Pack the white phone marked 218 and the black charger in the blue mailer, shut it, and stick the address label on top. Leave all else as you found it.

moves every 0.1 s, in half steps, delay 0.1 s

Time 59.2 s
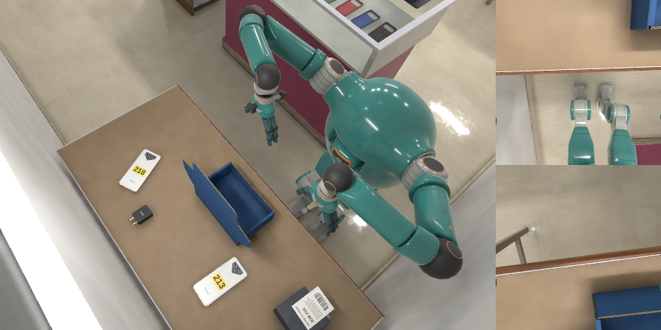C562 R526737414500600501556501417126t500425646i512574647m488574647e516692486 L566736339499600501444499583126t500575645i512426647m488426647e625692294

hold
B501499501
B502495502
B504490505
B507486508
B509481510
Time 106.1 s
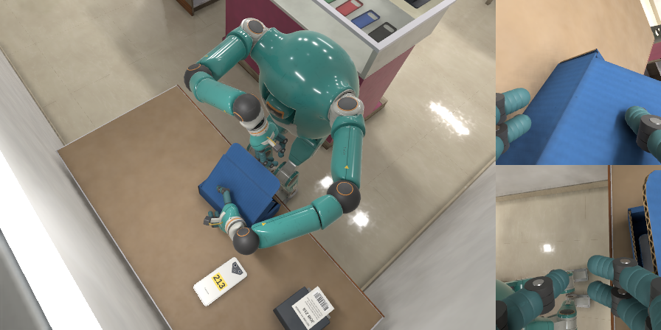C562 R537726378545589490429528435014t500484646i512515646m488514646e474711438 L492757352461559570516429569075t500546646i512455646m488454647e582716341

R486512504500492500500 L506498503505494494500t500500499
R493524505496496504500m500504501 L501500501504498496500
R497532506493500507500m500506501 L499502499505500494500t500501500
R499538504492502509500m500508502 L499502499505500494500m500502500
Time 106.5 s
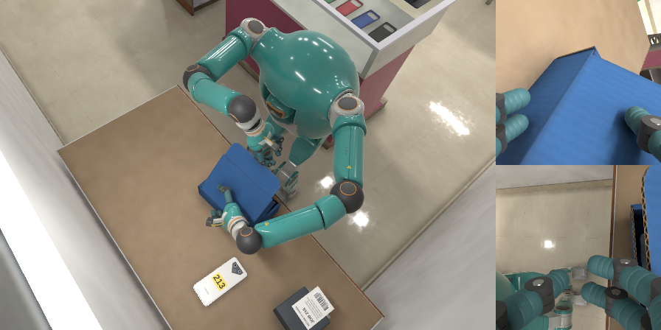C562 R536728380544589491433526431011t500484646i512515646m488509645e473713438 L493756352461558571510426566076t500546645i512455646m488452647e584715341

R496540502493502507500m500510502 L499502499505500494500m500503500
R494540497493502507500i500500501m500511503 L499502499505500494500m500504500
R491542495493502507500m500513503 Lm500505500
R491544495495502506500m500514503 Lm500506500
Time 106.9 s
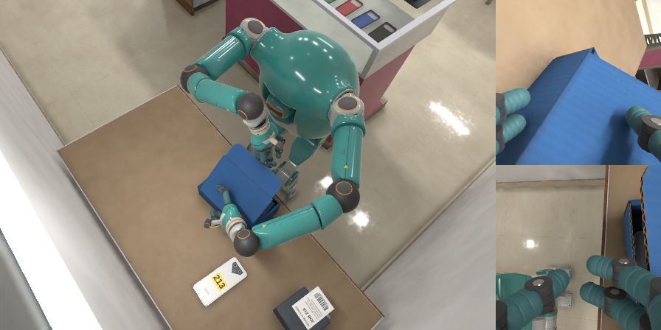C562 R537734381537592484431515429010t500484646i512515646m488508645e470715440 L492756352462557573508424564078t500547645i512455646m488450646e581716341

R493544496495502506500m500516503 L504504501503500494500m500508501
R493542496493500507500m500517503e486516509 Lm500509501
R493538496492500506500e486512509 Lm500510501
R496536499492500506500m500511501 Lm500508500
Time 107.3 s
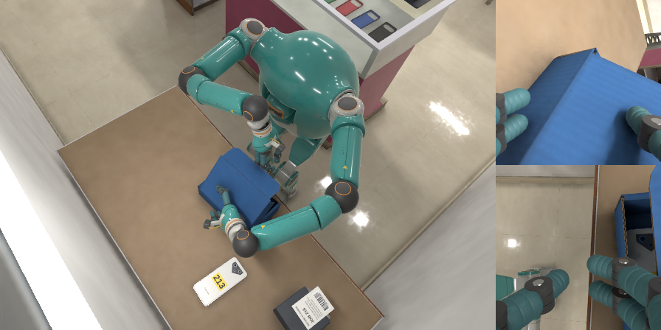C562 R536742381530593478430505428015t500484646i512515647m488518647e469717441 L492756352463557573507423564077t500547646i512455646m488452647e581716341

R497536500492502506500 L503500503501500499500m500508500
R499534499492502506500m500504500 Lm500508500
R496534496495500506500m500501500 L500500503
R494532495497500503500m500498500
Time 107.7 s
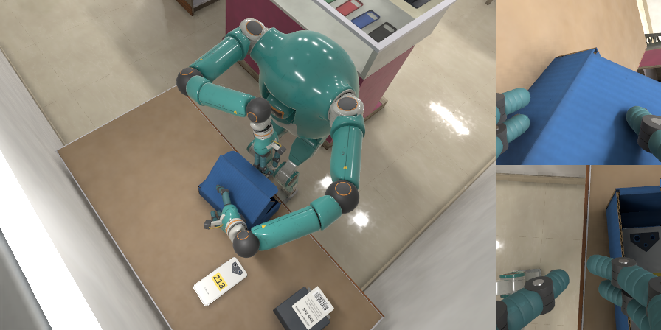C562 R536749381525593471430497429018t500484646i512515647m488524648e467720442 L492756352463557573507423564076t500547646i512455646m488453647e581716341

R493532493499500501500m500496500
R491532492m500495499
R491530489500500500500m500495499
R489526488m500496499
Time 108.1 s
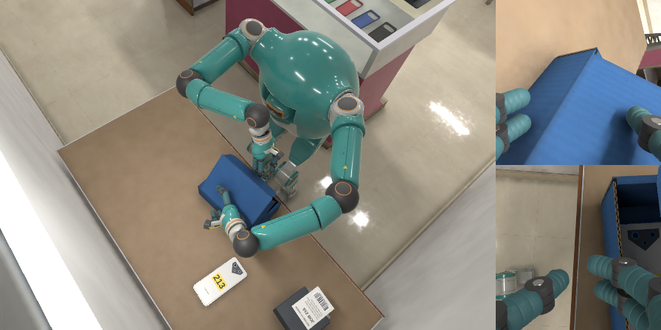C562 R534755379523593470430494429016t500484646i512515647m488519647e466723442 L492756352463557573507423564076t500547646i512455646m488454647e581716341

R489524488m500496499
R490518491
R493512493
R496506496m500499500
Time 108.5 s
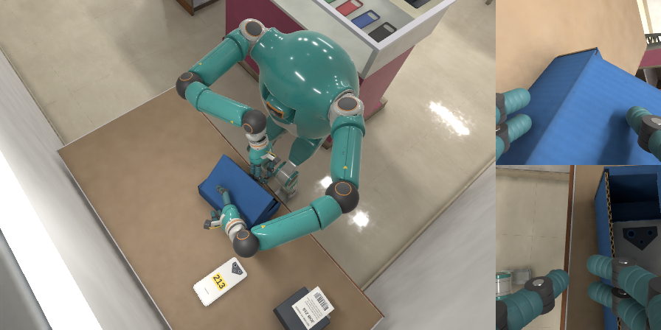C562 R533759377523593470430494429014t500484646i512515647m488514646e466726442 L492756352463557573507423564075t500547646i512455646m488455647e581716341

hold
Lm500506499
Rm500501500
hold
R499496501503498497500m500502501 L502500504497500503500m500505500
R497490503507498493500m500503501 L505500507492500509500
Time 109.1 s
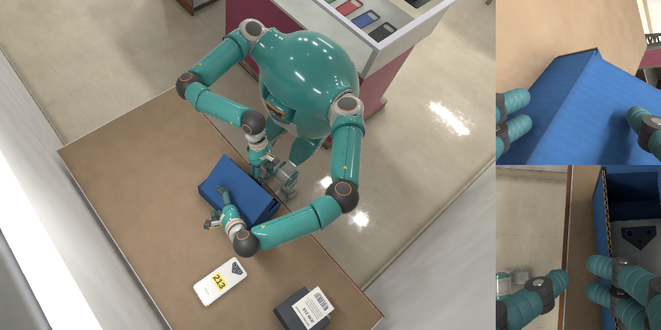C562 R532760377523593470430494429013t500484646i512515647m488513646e465726442 L492756352463557573507423563075t500547646i512455646m488455646e581716341

R495482506511498488500 L509500508485500516500m500504500e535484494
R493480507512496487500 L510502509481502521500
R498494509509498490500m500503500 L510504509480502519500
R503512508 L509506508482502516500m500501500
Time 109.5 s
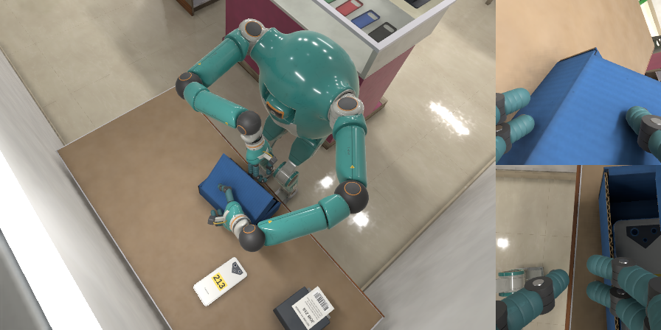C562 R532756378530593477431504427013t500484646i512515647m488514647e465726443 L493756353456560567514431571074t500547645i512455646m488458646e588714341

R503520506 L509508508485502513500m500497500
R501520501 L507508507486502512500t500501500m500496500
R500518500m500504501 L507510507488502511500
R500516500 L507510507488504511500m500497500
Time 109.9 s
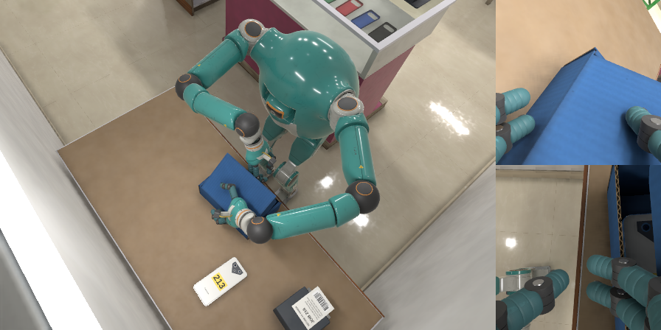C562 R533760380532592479431507428013t500484646i512515647m488514646e464729443 L494757354449561561520440578074t500546645i512455646m488457646e595713340

R500514500 L506510508485504511500
R501512501 L506510508485504511500
R501508501m500504500 L507512507485504513500
R501504501 L507514507485502513500
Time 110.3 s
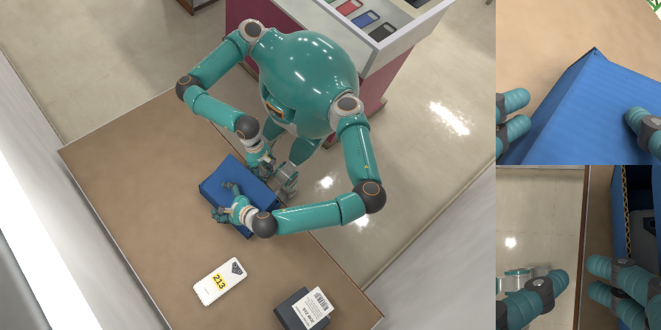C562 R533763380532592479431507428013t500484646i512514647m488515647e464731444 L495757354445562556525448582075t500547645i512455646m488454646e599712340

R500502500 L507514507482502514500
R501502501i500501500 L505516507482504514500
R502500504 L505518507482504514500
R505498507i500502500 L505520507479504514500
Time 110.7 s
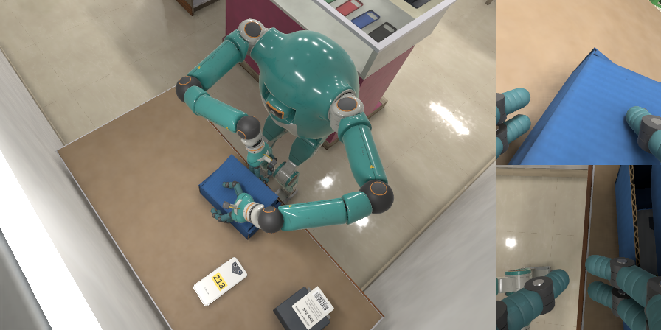C562 R534765381532592479431507428013t500484646i512514647m488515646e464732444 L495758355438561549529459587075t500547645i512455646m488454646e604712341

R509492511 L505520507479504514500t500501501e519496503
R515486516m500504501 L503520506481504512500e517498502
R516472518500498500500 L503516503482502514500e514500502
R518462516m500499500 L501510501485502513500
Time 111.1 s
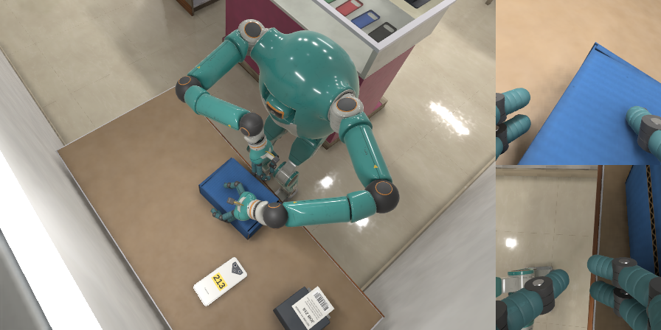C562 R536764384532592478431507428015t500484646i512515647m488517647e464732444 L496760355433560543533472590076t500547646i512455646m488454646e608712341

R515456513m500497500 L500512503485502511500
R512458511i500499500e503466497 L500510500485502511500
R509468508 L501510501489502509500
R505480507 L501514501493500505500
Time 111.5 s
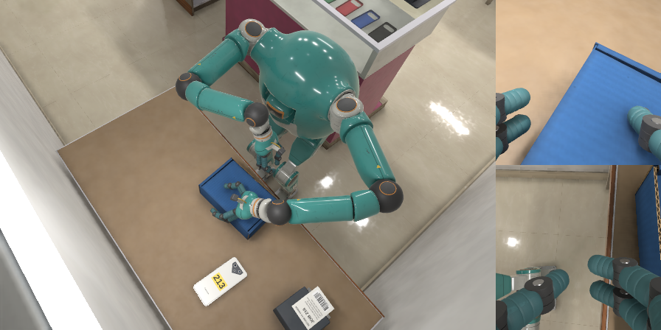C562 R539755387532592479432507427015t500484646i512516647m488516647e465726443 L496760355427557538535484592077t500548646i512455646m488454646e611713341

R501490501 Lt500499500
hold
hold
Lt500498500
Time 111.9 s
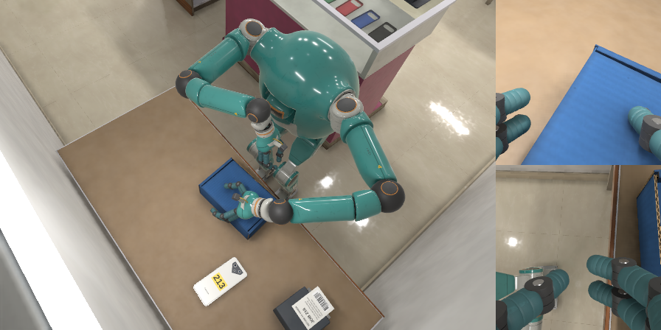C562 R540752388532592479432507427014t500484646i512515647m488515647e465724443 L496760355426556537535485593077t500549646i512455646m488454646e612713341

R497500500t500497500i500504500m500503500 L499514501
R486496509500502500500t500495500i500505500m500505500 L499504501
R468492520499506499500 L499490499t500497500
R444484538496510499500 L503464494496498499500
R421478555494514500500 L511444485500492500500t500496500i500504500m500505500
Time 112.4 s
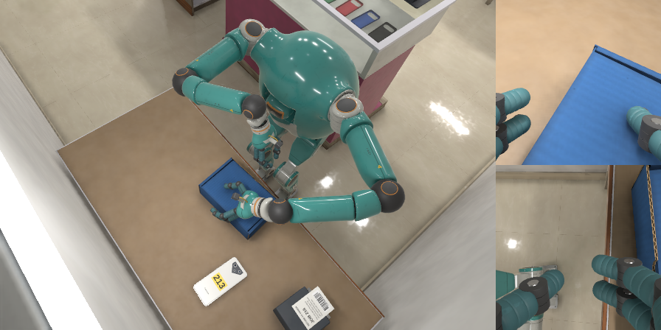C562 R535751391532592477430506429022t500480646i512519647m488519647e462724445 L496759355426557537535486593075t500547645i512455646m488454646e612712342

R408474565494518500500 L533448473507480498500t500489500i500512500m500513500
R404474567493518499500 L555466461515466495500t500488500i500512500
R403474568493518499500 L578482447522456493500t500488500i500512500m500512500
R404476567493518499500 L589494440528450496500t500488500i500512500m500512500
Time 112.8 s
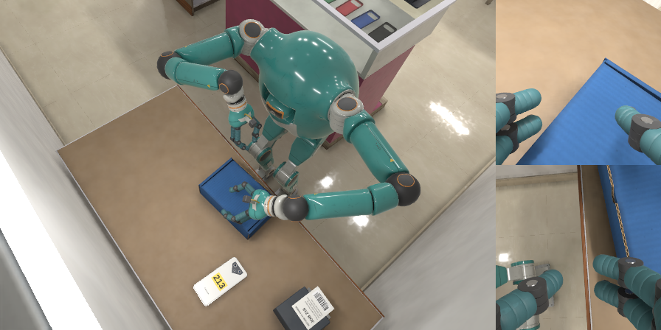C562 R515745404529590468421503439024t500479646i512520647m488520647e448724463 L505749348422556527517478596055t500536646i512465646m488465646e621708345

R401474567493518499500 L596498436531446498500t500488500i500512500m500512500
R401474567493516499500 L595498437533446500500t500492500i500508500m500507500
R403474568493516499500 L595500437533446503500t500493498i500505499m500505499
R404476567494516497500 L593502436533448505500t500497500i500503500m500502500
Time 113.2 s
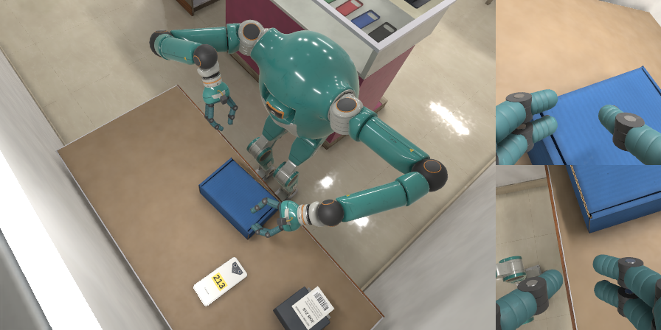C562 R493739419525588458414501450024t500479646i512520647m488520647e437725489 L525748334415553507479455587031t500524646i512476647m488476646e641705355

R401474567494518497500 L594502434533448508500t500494498i500504499m500504499e565500556
R401474567491518498500 L593504433533448511500t500486495i500511497m500511497
R406476566491516498500 L590504433535450515500t500499500i500501500m500501500
R412478561493514499500 L592508432535450518500t500492498i500507499m500506499
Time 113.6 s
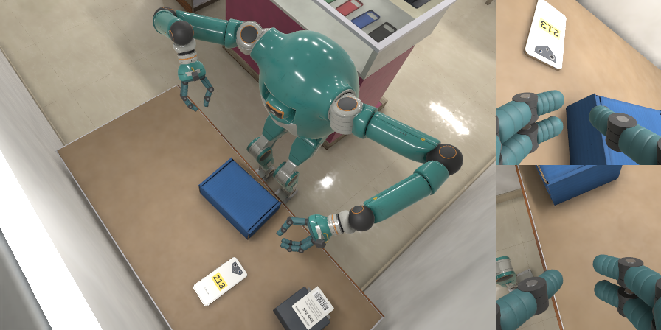C562 R472734433521584450408500461024t500479646i512520647m488520647e437724519 L546749319413547485454433559015t500514642i512483645m488483645e656705368

R436484544496512499500e528476582 L590508430532452521500t500507503i500496502m500497502
R460490526497508497500e521480551 L590510430534452522500
R481494512e510492522 L590512430534454525500
Re502498504 L587512431531456528500
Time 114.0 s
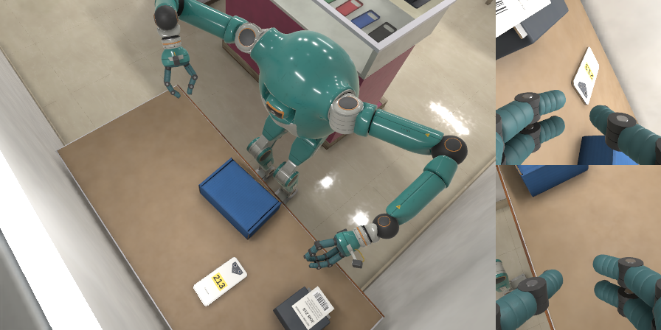C562 R460730441519582445405501468024t500479646i512520647m488520647e443720537 L566750304415538465453414521021t500519645i512481646m488481646e663708377

L583512432530460530500
L578508438528462528500
L557506455521472522500
R500502500 L535504473512484514500
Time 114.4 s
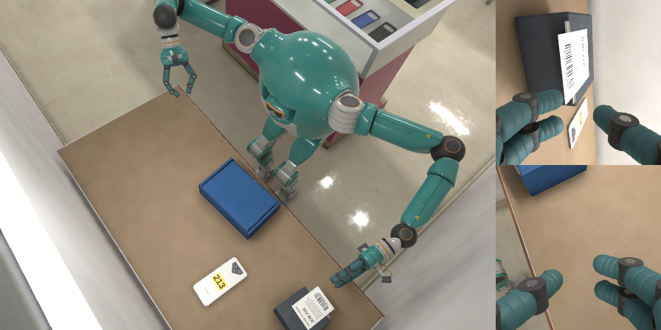C562 R460730441519582446405501468024t500479646i512520647m488520647e443720538 L584753289420530448472405489023t500520645i512480647m488481646e668714381

L516502488505492507500
hold
hold
hold
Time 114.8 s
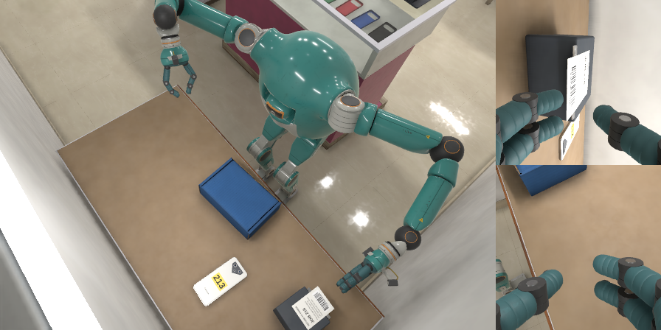C562 R460730441519582446405501468024t500479646i512520647m488520647e443720538 L588753287421528445477404484023t500520645i512480647m488481646e668717382

hold
L494506497
L490512493
L482520490
L477526484500502500500
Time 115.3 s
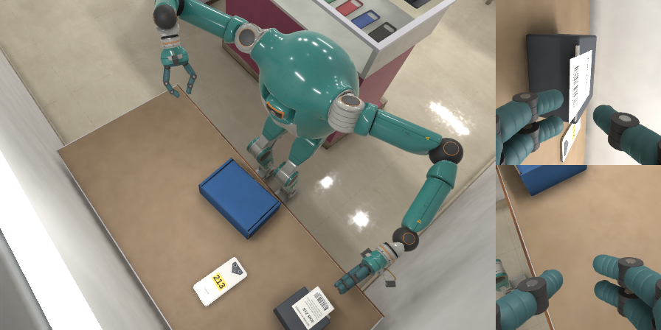C562 R460730441519582446405501468024t500479646i512520647m488520647e443720538 L586755286421528445477404485023t500520645i512480647m488481646e668717381

L472522480
L471514482t500497500i500504500m500504500
L472506483t500496500i500505500
L478502485m500504500
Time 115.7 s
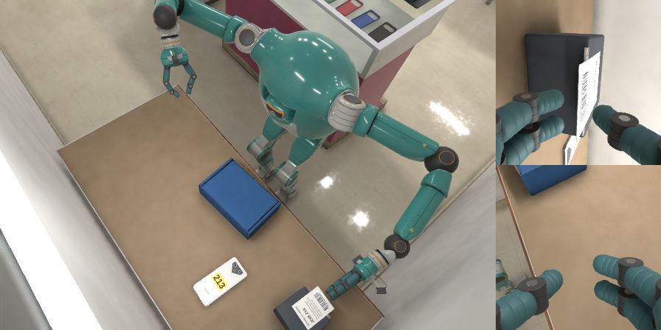C562 R460730441519582446405501468024t500479646i512520647m488520647e443720538 L580759282420528446477404485020t500519645i512481647m488482646e664720375

L485500489t500496500i500505500m500504500
L490500493t500496500i500505500m500504500
Lt500496500i500505500m500504500
Lt500496500i500505500m500505500
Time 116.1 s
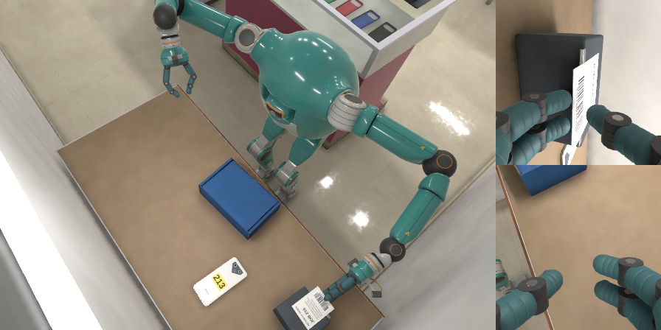C562 R460730441519582446405501468024t500479646i512520647m488520647e443720538 L577759280421528446477404485010t500514645i512487647m488487646e662720372

Lt500496500i500505500m500505500
Lt500496500i500505500m500505500
Lt500496500i500505500m500505500
Lt500496500i500504500m500505500
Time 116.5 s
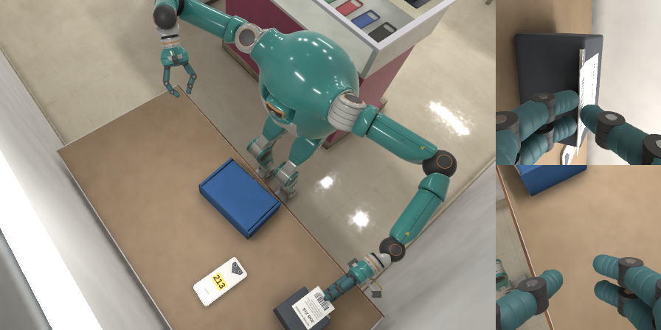C562 R460730441519582446405501468024t500479646i512520647m488520647e443720538 L577759280421528446477404485000t500510645i512493647m488492647e662720372

Lt500500501i500501500m500501500
Lt500496498i500504498m500503498
Lt500491495i500508496m500506496
L501498501t500488494i500510495m500509496
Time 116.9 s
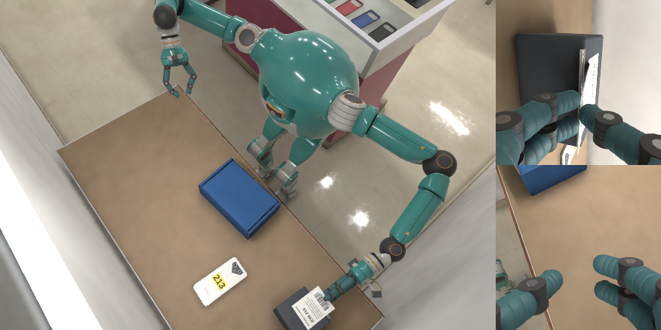C562 R460730441519582446405501468024t500479646i512520647m488520647e443720538 L577759280421528446477404485000t500509645i512494647m488494646e662720372

L506496503t500489494m500508496
L509492505t500489495i500510496
L512486508
L513482509m500508497
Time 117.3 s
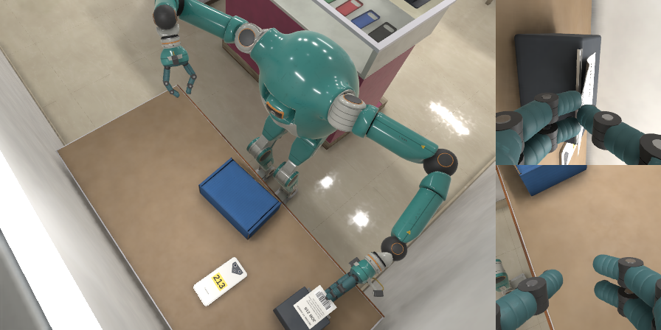C562 R460730441519582446405501468024t500479646i512520647m488520647e443720538 L578757281421528446477404485000t500508645i512495646m488495646e662720373

L513480509
L515470511
L518458513
L520452513
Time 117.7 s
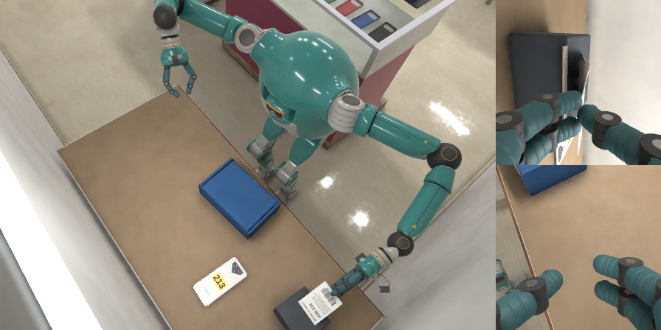C562 R460730441519582446405501468024t500479646i512520647m488520647e443720538 L581752283421528446477404485000t500508645i512495646m488495646e665716376

L519450512
L513460509
L507474504
L504488501501500501500
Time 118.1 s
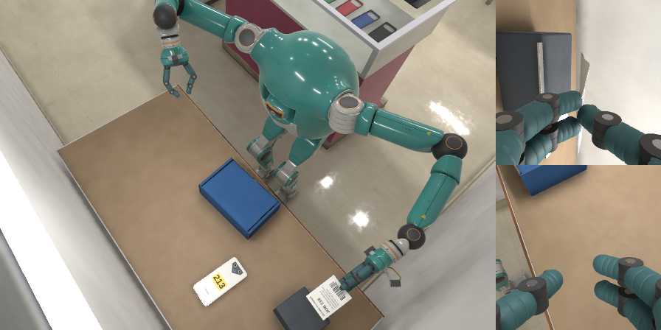C562 R460730441519582446405501468024t500479646i512520647m488520647e443720538 L585742286421528446477404485000t500508645i512495646m488495646e666710381

hold
hold
hold
R503500494496490507500 L491500510500504497500
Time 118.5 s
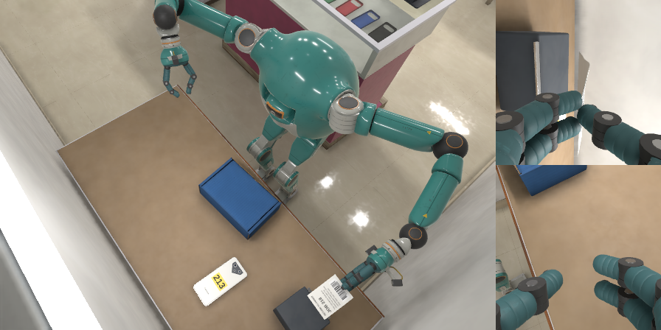C562 R460730441519582446405501468024t500479646i512520647m488520647e443720538 L585741286420528446477404484000t500508645i512495646m488495646e667710381

R506502487494478516500 L478498521500510494500
R510506477489460527500 L461496537501518487500
R515508465483444536500 L446496554501526482500
R518510459481434542500 L437494564500532479500
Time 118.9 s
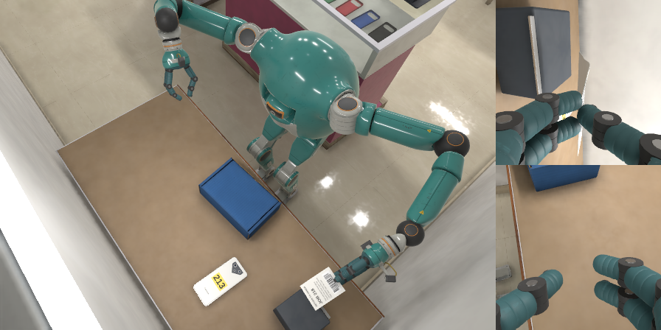C562 R461731438519581444416484448024t500479646i512520647m488520647e441722534 L579741292418533454469406487000t500508645i512495646m488495646e666707381

R519510458478430545500 L433492568500534479500
R521508459475430548500 L433494568502536480500
R521508459477430549500 L433494568501536482500
R519510458476432551500 L431492567501536484500
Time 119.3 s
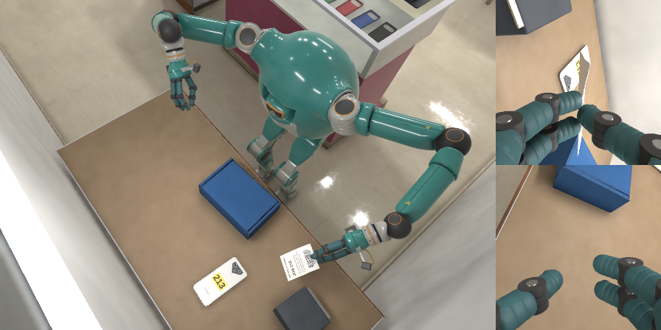C562 R466733429522578442463451421024t500479646i512520647m488520647e438730523 L564740307415547476452412497000t500508645i512495646m488495646e661699378

R519508458474432549500 L431492567501538484500
R519508458474432549500 L431494567501538484500
R519510458474432552500 L431494567501538487500
R519510458474434552500 L431494567502538489500
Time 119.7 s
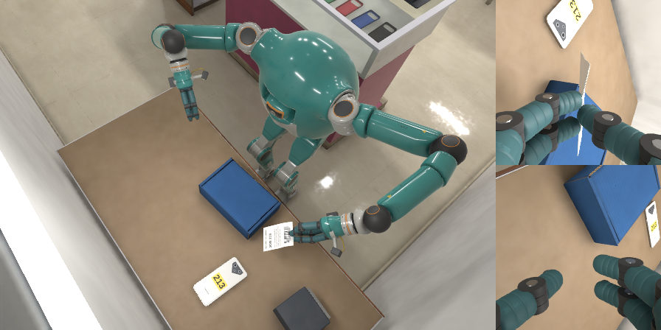C562 R470735419525575439526434429024t500479646i512520647m488520647e436737512 L549738323418557500443418512000t500508645i512495646m488495646e655698371

R521508459473434554500 L431492567501538490500
R521510459473434554500 L430492569502538491500
R519508458471436552500 L430494569504540493500
R519508458470438554500 L428494567504540493500
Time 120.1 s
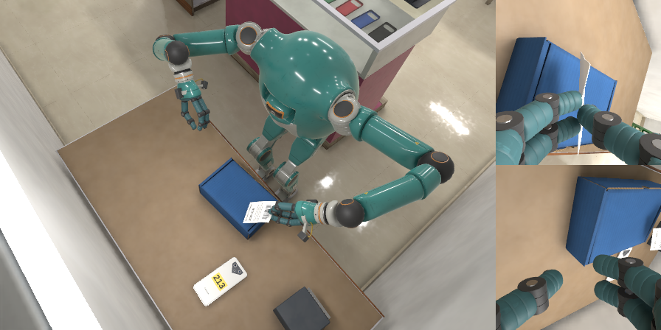C562 R475737410527572437577444469024t500479646i512520647m488520647e437741502 L533737338426563524443422527000t500508645i512495646m488495646e645702359

R519508458472438555500 L428494567504538496500e421524447
R519510458470438557500 L432494566506538497500
R519510458469438555500 L438494560504534496500
R521510459470438557500 L454498545503526497500
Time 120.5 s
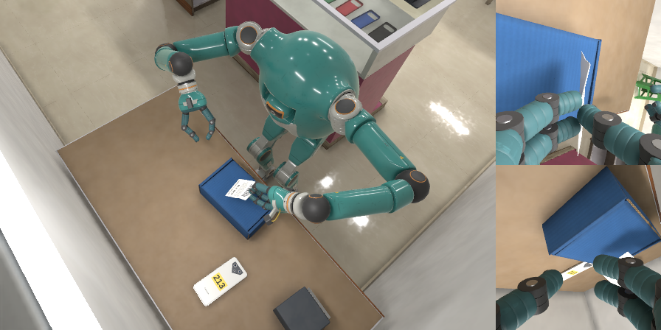C562 R480739401529569434596480521024t500479646i512520647m488520647e438744494 L519736353439565546450424541000t500508645i512495646m488495646e628708347

R521508459469440558500 L472498528503516500500
R521508459467442557500 L488498513
R521508459467442557500
R521508459468442560500
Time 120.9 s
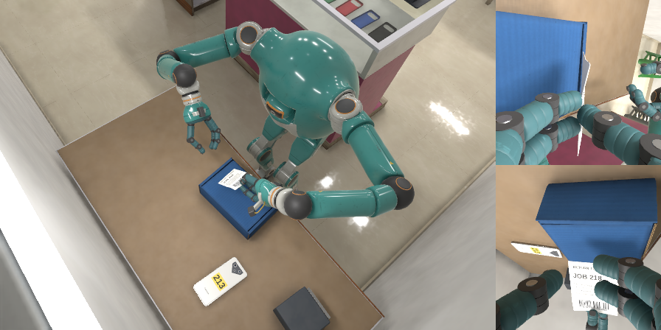C562 R484740392532565431575527560024t500479646i512520647m488520647e440747487 L513735359445564553454424545000t500508645i512495646m488495646e618711343

R519510458468442560500
R519510458466442561500
R519510458465444560500
R519508461466448558500
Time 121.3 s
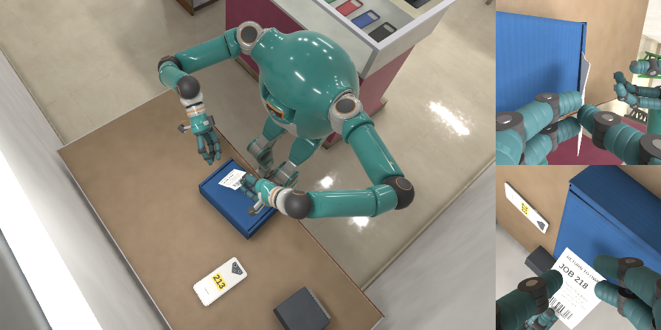C562 R489742383534562429524567570024t500479646i512520647m488520647e442747481 L513735359444564553454423545000t500508645i512495646m488495646e618711343

R517506464470454554500
R514504475478466539500
R513502485487480523500e490464505
R508500491491488513500e472404531
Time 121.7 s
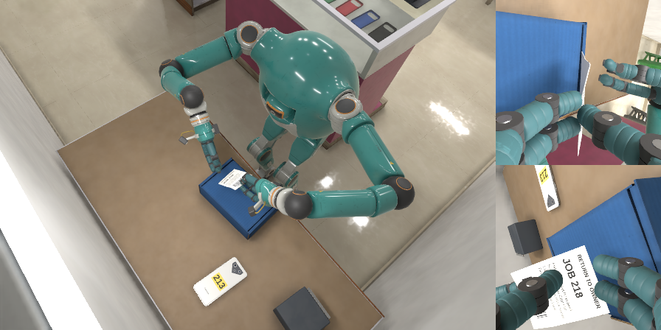C562 R492744376535560428479580556024t500479646i512520647m488520647e444747476 L513736359444564553454423545000t500508645i512495646m488495646e618711343

R497500497e476414532
Lt500488494m500507497
R497500500500500500500
hold
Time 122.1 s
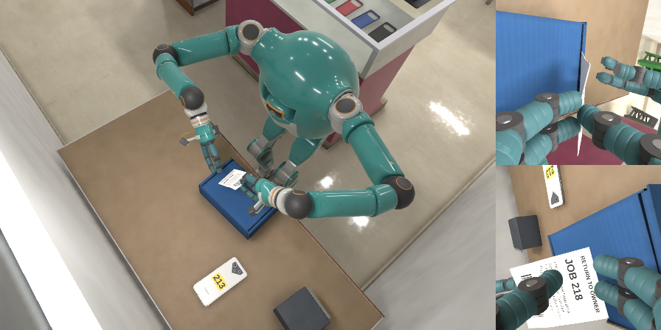C562 R492744375536559427474581553024t500479646i512520647m488520647e440734481 L513736359444564553454423544000t500508645i512495646m488495646e618711343

L500500500
L501508499
L503518500
L507532498
